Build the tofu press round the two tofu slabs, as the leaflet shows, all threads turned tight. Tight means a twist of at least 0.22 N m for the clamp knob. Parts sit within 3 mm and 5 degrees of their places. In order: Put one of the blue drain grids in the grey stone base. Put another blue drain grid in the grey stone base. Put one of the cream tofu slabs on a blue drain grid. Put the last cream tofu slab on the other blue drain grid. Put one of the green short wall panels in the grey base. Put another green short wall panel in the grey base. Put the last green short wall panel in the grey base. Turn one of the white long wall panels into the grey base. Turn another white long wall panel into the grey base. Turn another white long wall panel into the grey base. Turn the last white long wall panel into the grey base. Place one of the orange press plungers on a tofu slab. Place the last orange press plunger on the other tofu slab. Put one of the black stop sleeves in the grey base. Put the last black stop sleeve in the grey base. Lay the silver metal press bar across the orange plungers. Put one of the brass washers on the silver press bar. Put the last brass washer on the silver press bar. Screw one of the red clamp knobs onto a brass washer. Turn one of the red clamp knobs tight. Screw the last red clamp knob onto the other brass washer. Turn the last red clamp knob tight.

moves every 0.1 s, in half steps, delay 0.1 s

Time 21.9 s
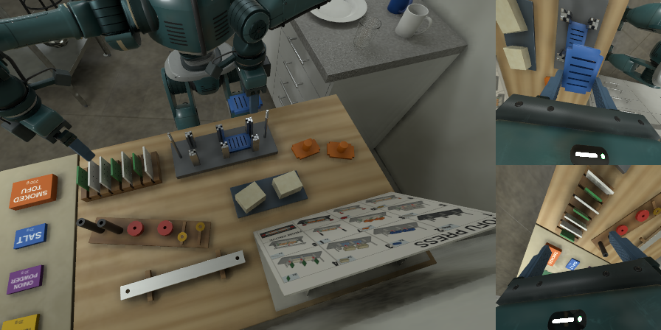C563 R401618321500600500587500452110e347586367 L496626355501600501473499596055e559562394

L399566455
L412580458
L434570469
L457550477
L480528488
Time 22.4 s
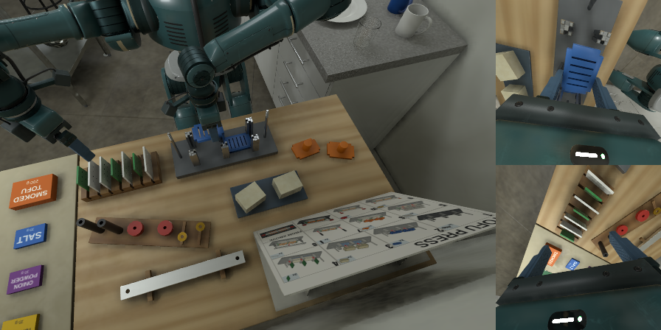C563 R401618321500600500587500452110e347586367 L475643345500600501473500596055e539570379

hold
hold
hold
hold
L501504498
L501508496499500502500
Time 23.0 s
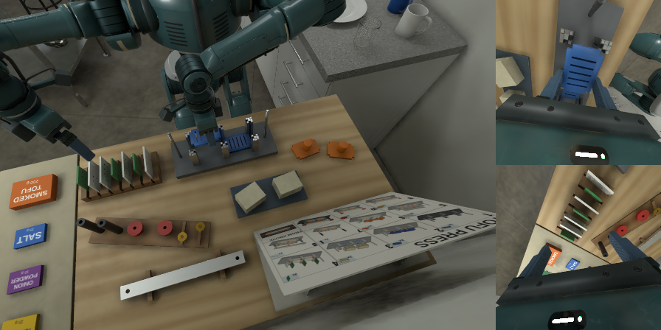C563 R401618321500600500587500452110e347586367 L474644345500600500473500596055e538571378

L501512498
L500518500
L500522500
L500528500
L500536500
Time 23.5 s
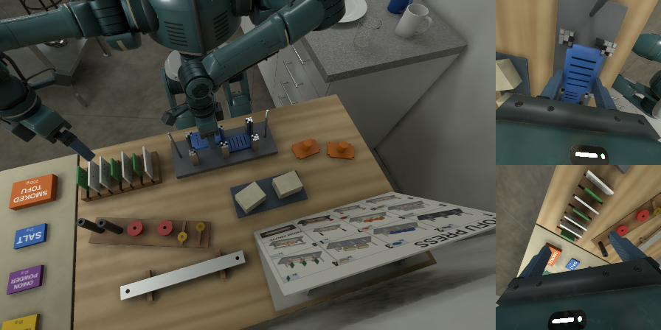C563 R401618321500600500587500452110e347586367 L474649344499600500473500596055e538574377

L500544500
L500548500
L500546500
L501532498e493512494
L500522500500500500510e495506496
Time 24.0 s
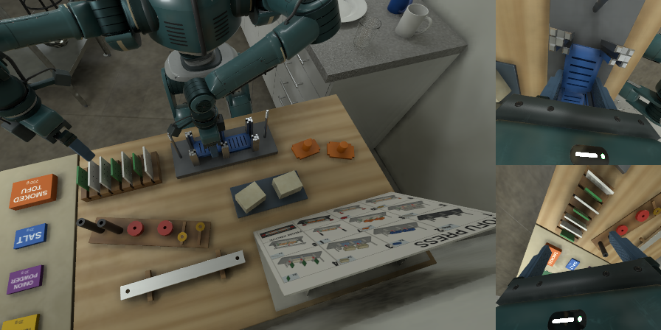C563 R401618321500600500587500452110e347586367 L474661345499600500473500596055e537579375

L500510500500500500509e498500499
L500502500
hold
hold
hold
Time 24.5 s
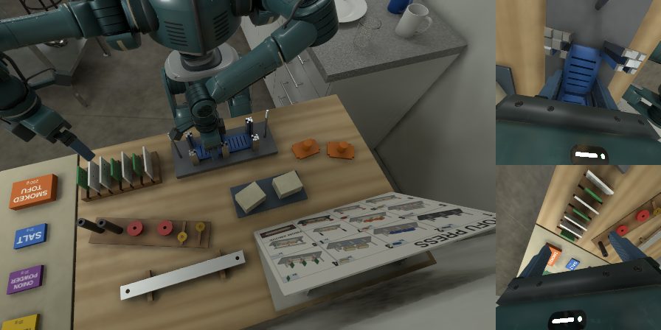C563 R401618321500600500587500452110e347586367 L474663345499600500473500596064e537579375

L500498500
L500486500
L500466500
L500438500
L503418497502500501508
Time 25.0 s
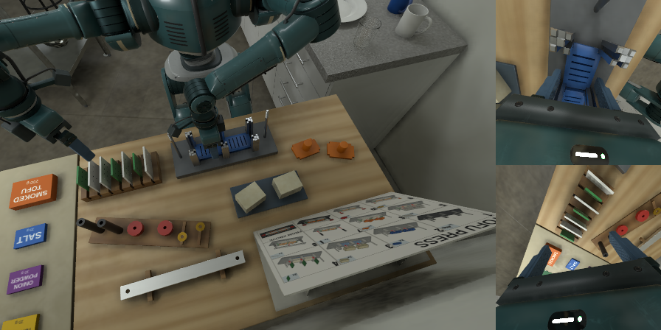C563 R401618321500600500587500452110e347586367 L474655344499600500473500596064e538576376

L514422481502496501500
L527438462500490500500
L543466437500484500500
L556486418500478500500
L563498410501476498500
